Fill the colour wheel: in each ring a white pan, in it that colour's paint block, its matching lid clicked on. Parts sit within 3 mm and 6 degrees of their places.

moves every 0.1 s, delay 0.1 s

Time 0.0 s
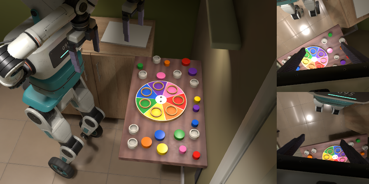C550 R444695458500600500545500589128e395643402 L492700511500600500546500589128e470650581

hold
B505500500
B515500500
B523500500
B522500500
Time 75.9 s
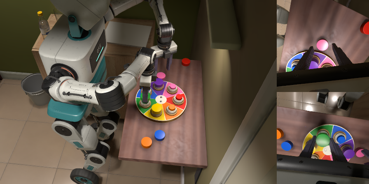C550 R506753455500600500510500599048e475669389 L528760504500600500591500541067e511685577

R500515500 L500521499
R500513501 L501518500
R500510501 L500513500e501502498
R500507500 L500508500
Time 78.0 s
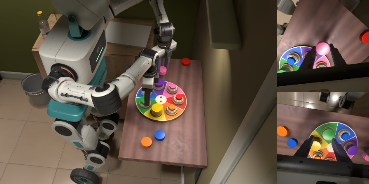C550 R509749446500600500510500599067e470669383 L529754503500600500575500566048e510681575

R512499467 L507472486500483500500
R512502467 L509475482500483500500e502484481
R512505467 L510480479500482500500
R512506468e491506488 L512484476500482500500
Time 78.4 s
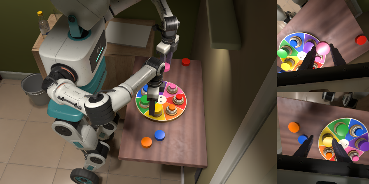C550 R515750430500600500510500599067e466672375 L533742494499600501552500585048e512674567

R512508469e492506490 L514489474500483499500
R512509469e493507490 L514495473500483499500
R511511469 L514501473500483500500
R510513472 L512509476499484500500
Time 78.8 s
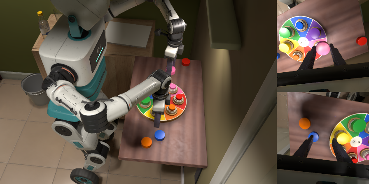C550 R519753418500600500510500599067e462676370 L538740483499600501531499595048e514672554

R509514476 L509515481499485499500
R506514484 L506516489500487499500
R504512491 L503513496500490500500
R501507496 L501508499499494500500
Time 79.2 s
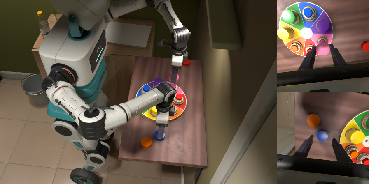C550 R522759411500600500510500599067e461680368 L541746478500600501512499599048e515675548

hold
R500500500
hold
R500501500 L500502500
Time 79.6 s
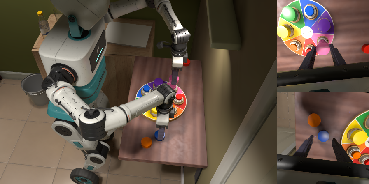C550 R522760410500600500510500599067e461680368 L541747478500600500510500599048e515675548

R499509501 L499512500
R498518502 L499522500e502506499
R498521502 L500525500
R499518501 L500523500
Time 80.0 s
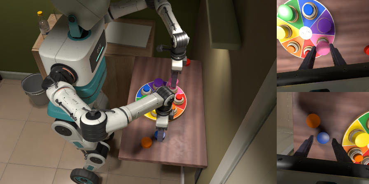C550 R522767411500600500510500599067e462682368 L541756478500600500510500599048e516678548

R500512500 L500518500
R500508500 L500512500
R500504500 L500507500
L500502500
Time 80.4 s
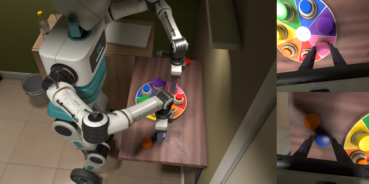C550 R522770411500600500510500599067e463684368 L541760478500600500510500599048e517681548

hold
R500500500500500500475 L500501500500500500512
hold
hold
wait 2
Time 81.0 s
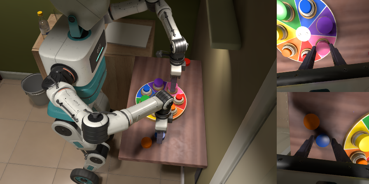C550 R522770411500600500510500599048e463684368 L541761478500600500510500599060e517681548

hold
R500498500 L500498500
R500489502e499491502 L500489500
R499477505500500500490 L501478502
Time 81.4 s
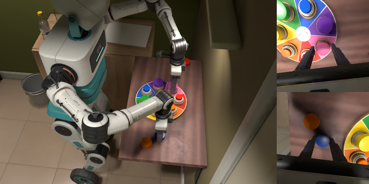C550 R522768411500600500510500599048e463683368 L541759478500600500510500599060e517680548

R497468514 L505470512
R495466525 L510470522500500500507
R492470536 L515480533e494491524
R490477543 L518492541
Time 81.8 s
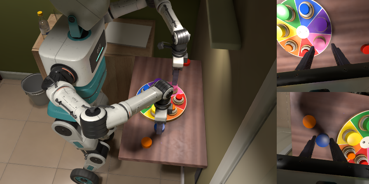C550 R519754421501600500510500599048e464676372 L545747487500600500510500599060e515675555

R490484547 L519500544
R489489548e516486525 L520505544
R489493549e517487528 L520509543
R489497550e518491529 L519511543
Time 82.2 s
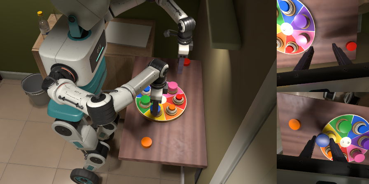C550 R515749439500600499510501599048e471670382 L553748503500600499510501599067e512678569

R489501550e519495531 L519513543
R489503549e518495533 L519514542
R490505546e516497533 L518515539
R491507541e514499531 L515515535
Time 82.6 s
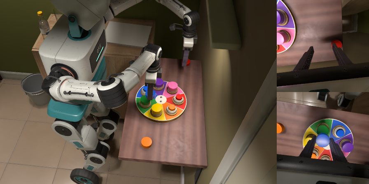C550 R510750464500600499510500599048e479667397 L562755524500600499510501599067e510683578

R493509531 L512514527
R496508522 L509511517
R498505511 L504506508
hold
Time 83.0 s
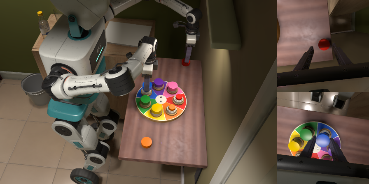C550 R508753474500600500510500599048e482668405 L565760532500600500510500599067e509686581

hold
L500500499
hold
R500500500
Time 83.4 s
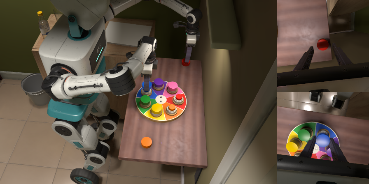C550 R507753474500600500510500599048e482668405 L566760532500600500510500599067e509686581

R500503500 L500505500
R499510501 L500514500
R499514502 L500520500
R500514501 L500520500
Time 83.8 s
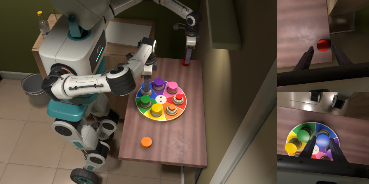C550 R507757474500600500510500599048e483670405 L566766532500600500510500599067e509688581

R500512500 L500515500
R500509500 L500511500e501502499
R500505500 L500506500e501499498
hold
